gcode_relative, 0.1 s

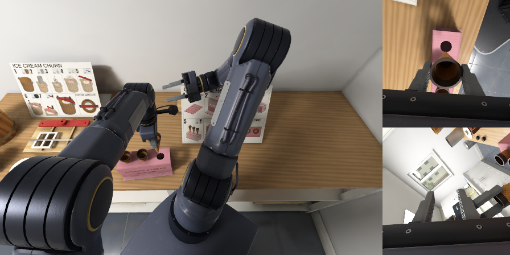R 365 -407 1133, 63 76 -12, -50 29 -82, 39. L 319 -259 1042, -1 -1 -100, -67 74 0, 48. Base. Head -55 55. Camera 13 -63 1593, 33 -47 -82, -82 -57 0

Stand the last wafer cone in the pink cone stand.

T2 G91 G1 X0.0 Y-0.9 Z-22.6 A-0.4 B0.4 C0.0 S47.4
